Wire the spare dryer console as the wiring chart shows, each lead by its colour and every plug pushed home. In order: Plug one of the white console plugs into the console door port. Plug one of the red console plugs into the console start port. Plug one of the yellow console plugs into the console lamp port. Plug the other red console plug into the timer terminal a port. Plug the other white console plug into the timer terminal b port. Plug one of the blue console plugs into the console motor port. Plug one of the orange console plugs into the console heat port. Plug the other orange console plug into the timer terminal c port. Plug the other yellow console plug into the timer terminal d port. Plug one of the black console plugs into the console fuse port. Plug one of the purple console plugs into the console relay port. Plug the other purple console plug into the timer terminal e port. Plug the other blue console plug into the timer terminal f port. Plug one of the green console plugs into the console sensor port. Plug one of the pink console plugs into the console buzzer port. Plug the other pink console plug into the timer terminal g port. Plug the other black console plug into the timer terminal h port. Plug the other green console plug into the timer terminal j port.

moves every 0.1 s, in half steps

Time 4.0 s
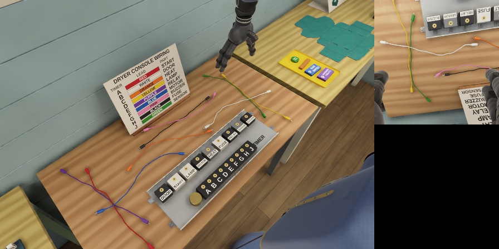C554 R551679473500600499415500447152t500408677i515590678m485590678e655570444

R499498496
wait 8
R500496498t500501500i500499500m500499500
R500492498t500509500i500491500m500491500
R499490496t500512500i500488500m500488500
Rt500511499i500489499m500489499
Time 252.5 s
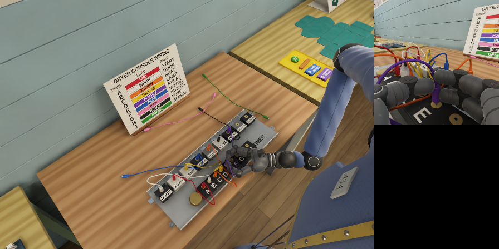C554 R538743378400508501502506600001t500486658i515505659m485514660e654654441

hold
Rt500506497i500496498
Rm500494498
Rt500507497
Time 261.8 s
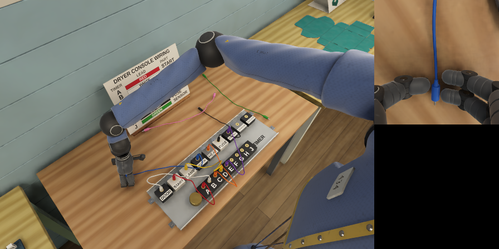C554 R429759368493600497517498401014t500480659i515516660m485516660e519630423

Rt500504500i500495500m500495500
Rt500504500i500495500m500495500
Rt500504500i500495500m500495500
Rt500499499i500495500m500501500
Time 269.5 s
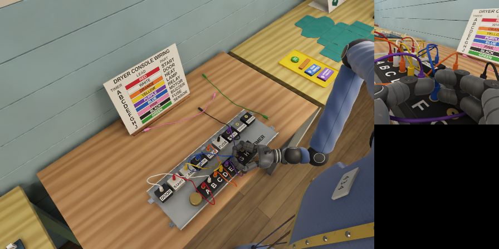C554 R546745385401511503503494600001t500486659i515507659m485512661e659650441

hold
R502508498t500511493i500494496m500489494
R502504498t500500497i500506499m500501497
R502502498t500487499i500518500m500510498
R502498498t500483501m500517499
Rt500483503i500518501m500518501
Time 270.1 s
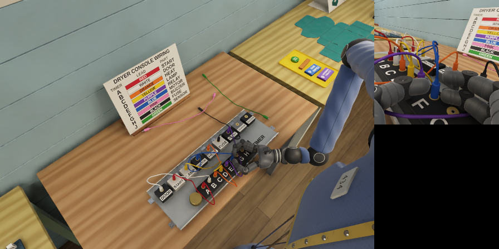C554 R546746385401511503502493600022t500475658i515520659m485520659e660650441

Rt500492502m500514501
Rm500506501
Rt500496502i500496500m500497500
R504496499t500500501i500492499m500492499
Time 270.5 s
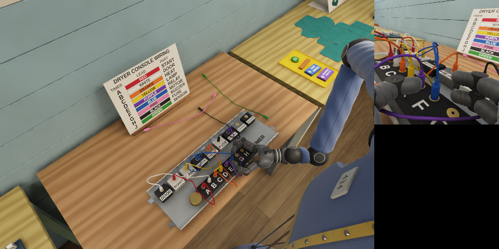C554 R546745385401511503502493600041t500466660i515529660m485531660e660649441

R524492499t500506499i500489497m500489497
R545486499502500500500t500509496i500491497m500490497
R556474497507498496500t500507495i500493499m500492499
R556458497515498495500t500502497m500496500e527446513
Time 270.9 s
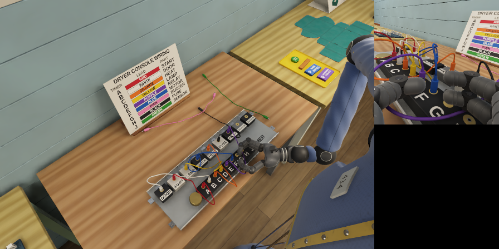C554 R554742385401512503502491600023t500473657i515518657m485519658e664645441

R544440495535494491500t500496501i500511503m500509503e526426519
R527428492552490485500t500494502i500514502m500512502
R514436491550490486500i500512502
R505464493529494492500
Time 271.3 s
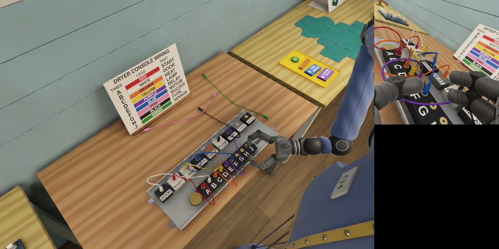C554 R561730384402521503495462592037t500469658i515529660m485528660e670628445

Rm500502500
hold
R500498498500500500500
R501482496515496495500
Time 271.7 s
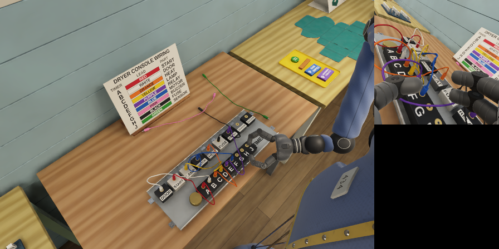C554 R560729384402522503493458590040t500468658i515530660m485530660e670627445

R501458494537492490500
R501442494554486485500
R503436493565480479500
R508438500571474477500
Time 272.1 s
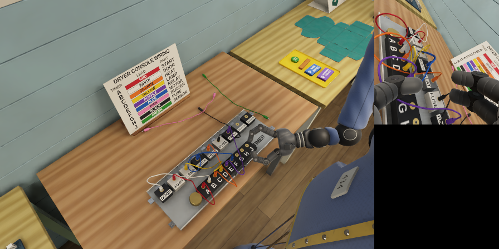C554 R561718383405531503479430569040t500468658i515530660m485530660e675613446

R513444512571470477500
R519456525569468478500
R526468536569466478500
R531482543567464478500
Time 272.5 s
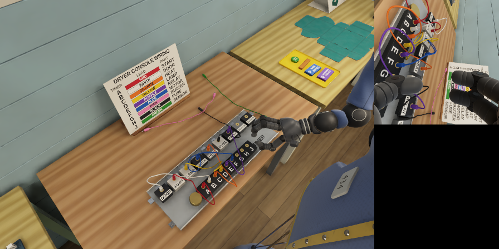C554 R565710388411546502456412519040t500468658i515531660m485530660e681589445

R532492547567462476500
R532498547565458477500e529408472
R532502548563456477500
R533502550561454477500
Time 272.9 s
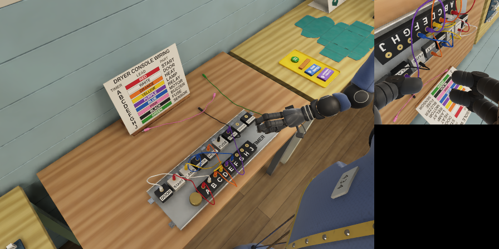C554 R572710399419559502445425463040t500468658i515531660m485530660e687570440

R533502550559452478500
R531502553556450476500
R531500553554448477500
R529498553552446477500
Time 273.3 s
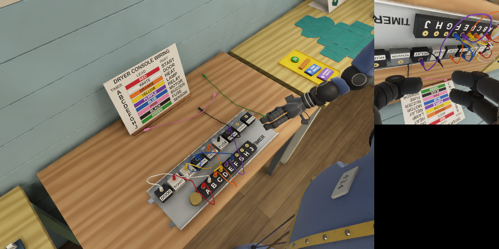C554 R579711410429570501458459419040t500468658i515531660m485530660e689556435

R529496551551444477500
R529496553549440478500
R527496554546438476500
R525494554544438477500
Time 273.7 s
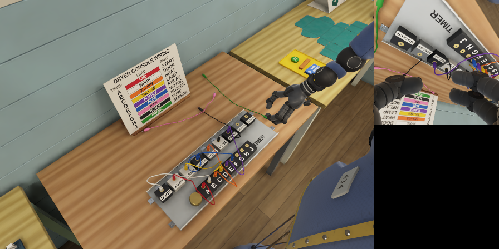C554 R585711422441581500496497400040t500468658i515531660m485530660e688545432

R525494554542438477500
R523494554538436478500
R521492555536432478500
R521494555534432479500e486486503
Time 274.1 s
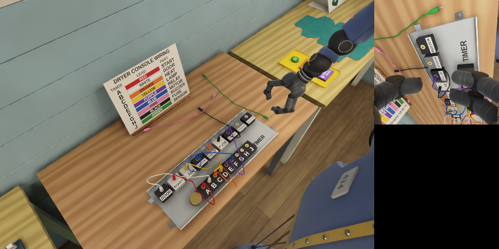C554 R591711434454589499544522413040t500468658i515531660m485530660e685539431

R519494555532430479500
R519500553528430478500
R519508551526428478500
R513522544522428479500
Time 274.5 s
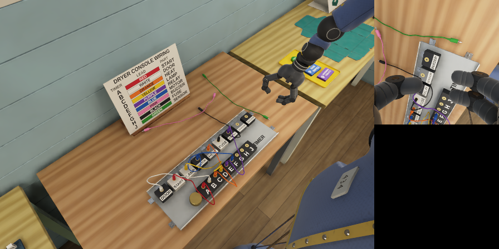C554 R595711447469595499584527454040t500468658i515531660m485530660e681537433

R510532539520426480500
R506546527518426480500
R502554518516426480500
R495564507512424479500
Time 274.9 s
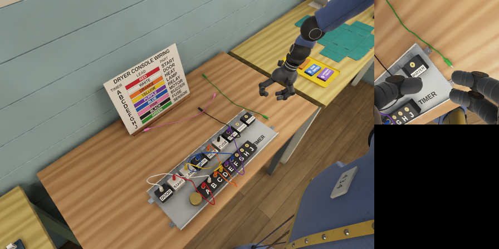C554 R597721454483599498598517509040t500468658i515531660m485530660e675547441

R494568501508424480500
R493576497506424480500
R493582497504424481500
R495580495500434482500
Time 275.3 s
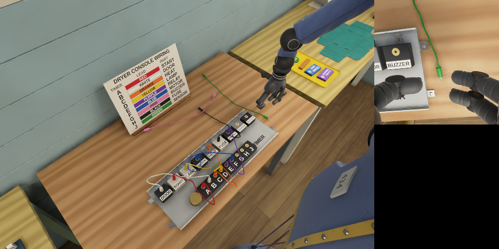C554 R596738454499600497579503561040t500468658i515531660m485530660e672572449

R497572496499448486500
R499560496500468492500
R502552498501486496500
R502532498
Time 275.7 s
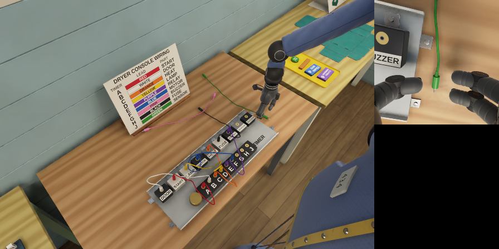C554 R596752454506600497560499580040t500468658i515531660m485530660e672594450

R502512498
R500498498502500500500
hold
Rt500503500i500498500m500498500
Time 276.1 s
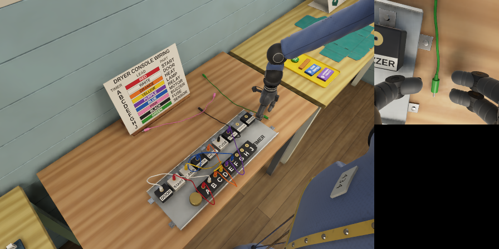C554 R596753454507600497560498580040t500468658i515531660m485530660e672596449

R502500498500502500500t500506500i500495500m500495500
R502504498500506500500i500495500
R502506498500508500500i500495500m500495500
R502508498502508500500t500502500i500495500m500495500
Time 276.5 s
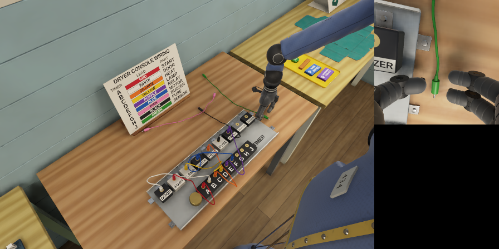C554 R596755454507600497563498578029t500474658i515526660m485525660e672597449

R502512498502506500500t500502500i500495500m500495500
R502514498500504500500t500503500i500495500m500495500
R502512498t500503500i500495500m500495500
R501510496t500504500i500495500m500495500
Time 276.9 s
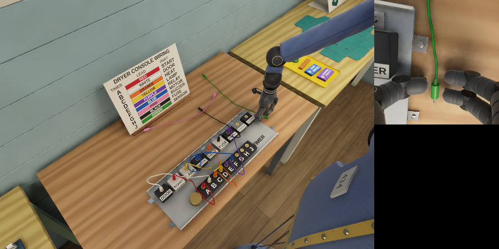C554 R596758455507600497565498576020t500476659i515520660m485519660e672600449

Rt500504500i500495500m500495500
R499500496t500504500i500495500m500495500
Rt500504500i500495500m500495500
Rt500504500i500495500m500495500
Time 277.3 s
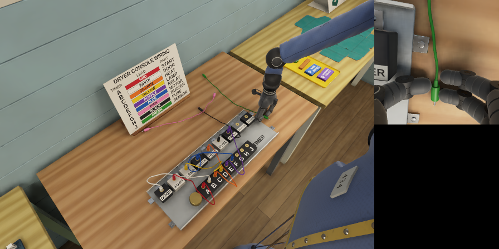C554 R596759454507600497565498576010t500481659i515514660m485513660e672602449

Rt500504500i500495500m500500501
Rt500499500i500495500m500501500
Rt500501499i500499499m500498499
Rt500503498i500498498m500495498
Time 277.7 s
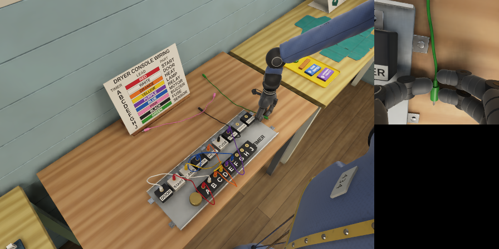C554 R596759454507600497565498576006t500482659i515509660m485513660e672602449

Rt500504498
hold
hold
R502480498
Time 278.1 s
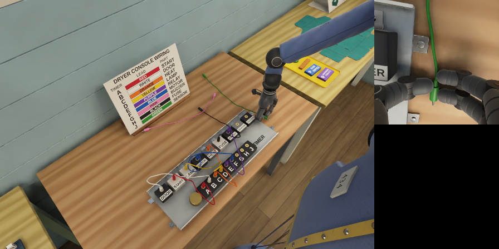C554 R596759454507600497565498576004t500484658i515509660m485512660e672602449

R502462498
R502440500500504500500
R504426501498512500500
R509414514492528502500
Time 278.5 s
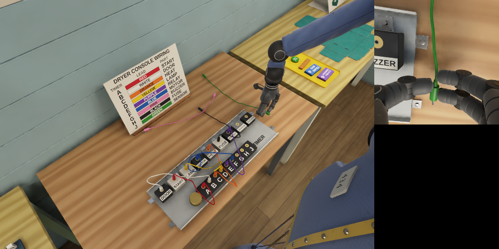C554 R597748455507600496568498573004t500484658i515509660m485512660e672590450

R519412531486546503500
R530422557482562504500
R541440579478572500500
R545462591475574497500
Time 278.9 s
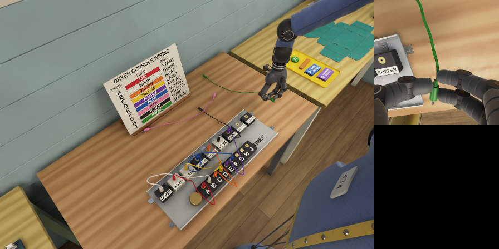C554 R602732466501599483592506539004t500484658i515509660m485511660e672569448

R547482592474574495500
R546494585474574491500
R546496574473572487500
R544494566472570483500
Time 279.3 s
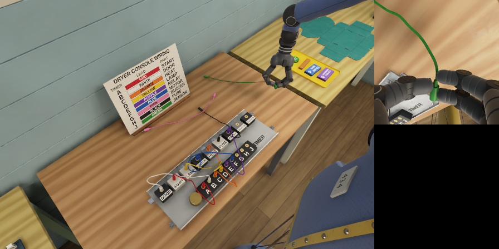C554 R612730484493593465599502484004t500484658i515509660m485511660e673575449

R540494557474564481500
R527496531481542488500
R512496508491518494500
R504496499497506496500t500505498i500497499m500496498
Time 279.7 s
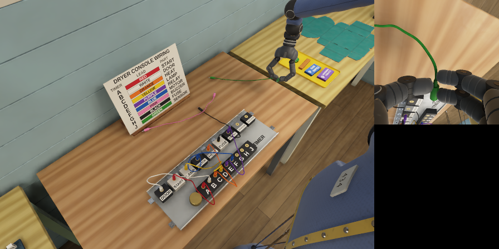C554 R617730493488588455588489454004t500484658i515509659m485511660e672588450

R504496497499504496500m500495498
R504494499499504496500t500506498
R504496501499504496500t500506497i500497498m500494497
R506498501498506498500
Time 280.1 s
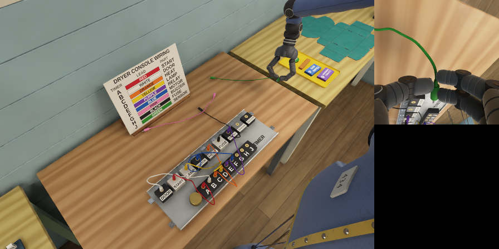C554 R618730494488588454586486451003t500484659i515508659m485512660e672592450

R506498499498506498500i500496498
R504494499498506498500
R504494499497504496500
R504494499497504496500
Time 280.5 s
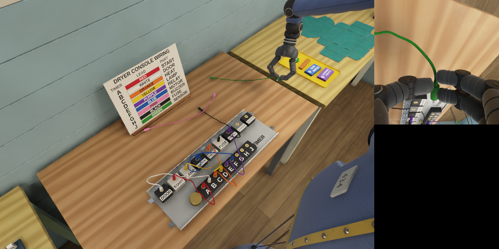C554 R618730495488587453584483448003t500484659i515508659m485512660e672595450

R504496499498506498500
R506496499498506498500
R506496499498506498500
R506496499498506498500
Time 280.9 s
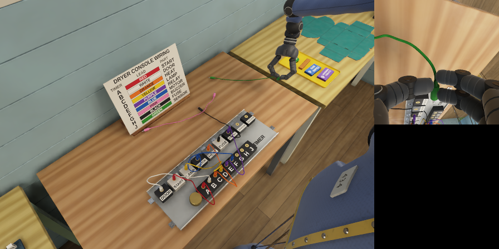C554 R619730496487586451581481445003t500484659i515508659m485512660e671598450

R506496499499506496500
R504496499499504496500e488534502
R504494499498504498500e486532503
R502494500498506498500e486532503
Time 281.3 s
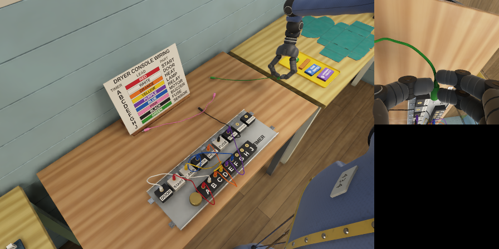C554 R619729496486586450579479442003t500484659i515508659m485512660e670600450

R504496499498506498500e485528505
R506496499498506498500e483526508
R504494499498506498500e483520506
R504494499497506496500e479520506
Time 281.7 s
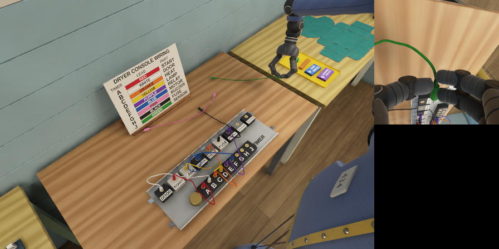C554 R620729497485585449576476439003t500484659i515508659m485512660e669601451

R504496499497506496500
R502496498497506496500e477520509
R499498494497506496500
R495494497497508496500e477514509
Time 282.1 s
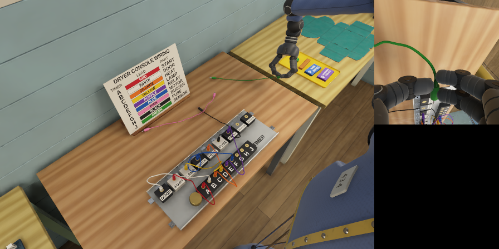C554 R620729498485584448572473436003t500484659i515508659m485512660e667601452

R499496494495508497500e473512510
R499496496495508497500
R497496495495508497500e470512512
R497496495497506496500
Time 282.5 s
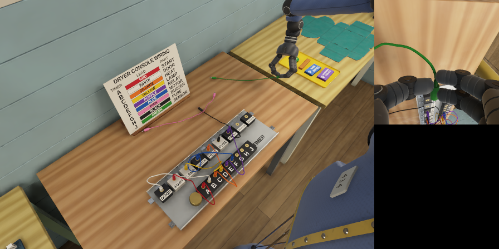C554 R619729497484582446568469433003t500484659i515508659m485512660e665601453

R497496495497506496500
R499498494495508495500e467514511
R499496494495508495500
R497494496495508497500
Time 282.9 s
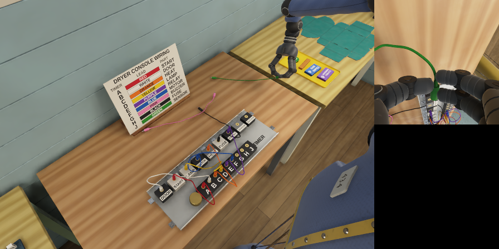C554 R619729497484581444563465431003t500484659i515508659m485512660e663601453

R497494496495508497500e467510511
R499496494495508497500
R497496495497508496500
R495498485492514491500e468510513
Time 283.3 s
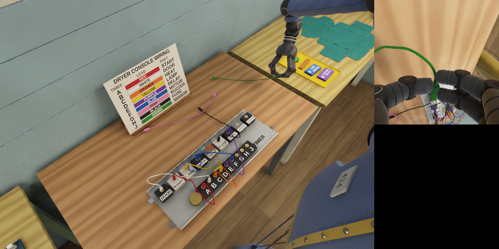C554 R618729497482580443558462428003t500484659i515508659m485512660e661601454

R481496459480532480500e462508516
R467494437467548470500e460512514
R462494424462554463500e464510512
R462492422459554459500e463512510
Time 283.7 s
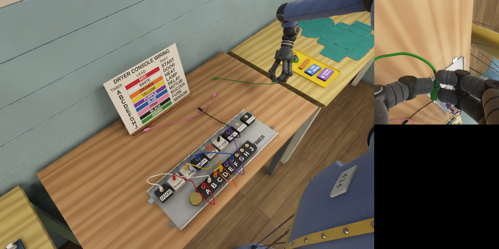C554 R612728486479571433526438426003t500484659i515507659m485512660e658600455

R458488423457552458500e458516513
R454488424456550456500e458514513
R450486426456546454500e450510516
R446484427454544452500e446510515
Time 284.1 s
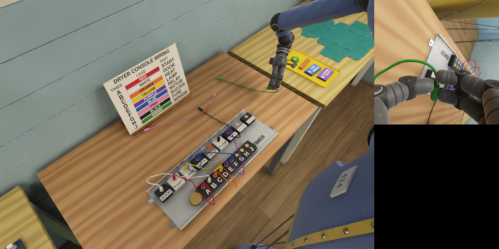C554 R602726471473557422477418448003t500484659i515507659m485512660e655600457

R443484430453540450500e442510516
R441484432453536450500e440510514
R438482437455534450500e442508518
R437484439455530450500e442510514
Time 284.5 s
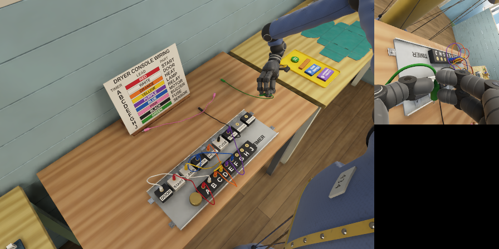C554 R589722458469541414437423487003t500484659i515507659m485512660e648601459

R435490440455526450500e441520512
R433494442457522450500e449532508
R431494443457520452500e457532509
R431500443457518452500e464536503
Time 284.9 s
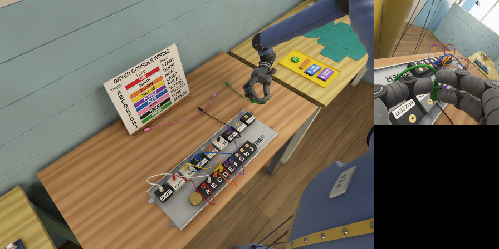C554 R575720447466524409414453519003t500484659i515507659m485512660e641605460

R432510445460514453500e464542501
R434530448463510459500e459556498
R445546458468510464500e454570497
R464562473481506475500e444570495
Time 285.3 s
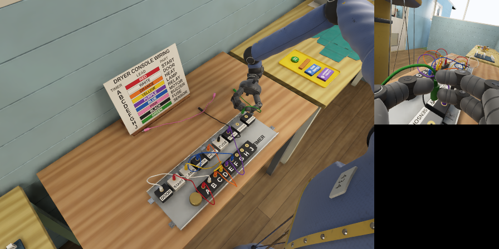C554 R561726437465510407407490534003t500484659i515507659m485512660e634615460

R483568485491504487500
R493558493497504495500
R499540496
R503518495
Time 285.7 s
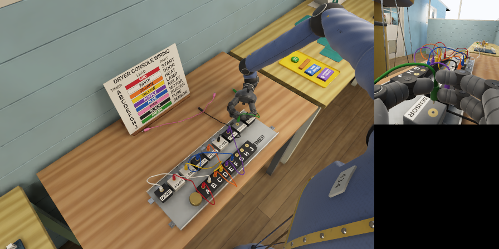C554 R558738435464507407407498536003t500484659i515507659m485512660e626626459

hold
hold
hold
R499498496502500500500
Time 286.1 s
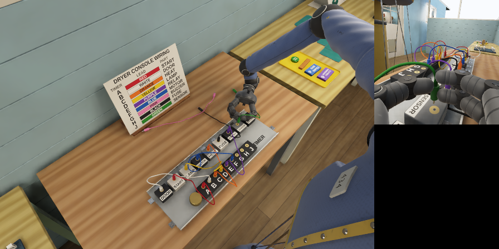C554 R559739435464508407407497536003t500484659i515507659m485512660e626626458

R498500500508500498500
R498500502509500496500
R500500500507500496500
hold
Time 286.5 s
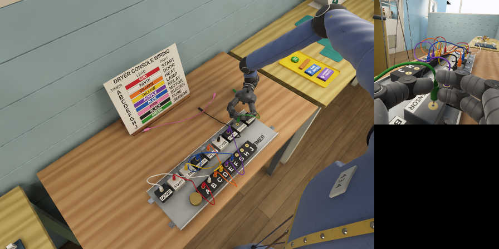C554 R558740436464513408407497536003t500484659i515507659m485512660e629626458

R499500494
R501504494
R500506492
R498504492
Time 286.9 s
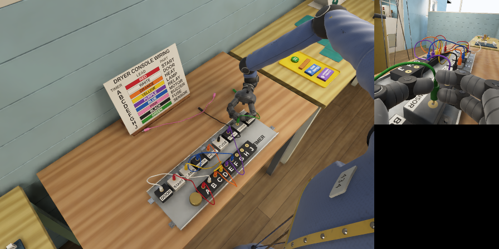C554 R558741436464513408407497536003t500484659i515507659m485512660e628627458

R499504494
R501504496500500500500
R501506496
R501504496
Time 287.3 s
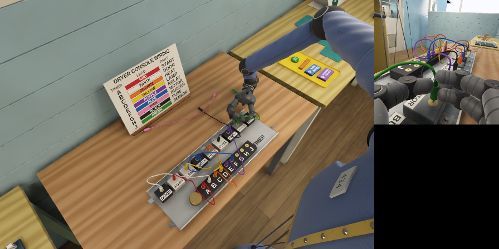C554 R558743436464513408407497536003t500484659i515507659m485512660e627628458

R501502496
hold
R499500494
hold
